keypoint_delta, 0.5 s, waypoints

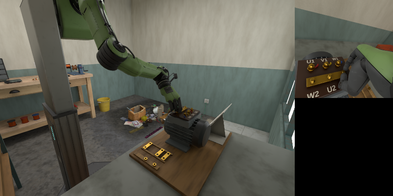R 147 281 602, 28 96 -7, 15 -11 -98, 2, tips 17 34 106, 18 58 108, 6 45 62, -10 43 56. Base. Camera 469, 0 32 95, 100 1 0

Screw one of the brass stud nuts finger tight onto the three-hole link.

R495504517523491462505492472t501503499i501495498m500499501r500499501 B500500500
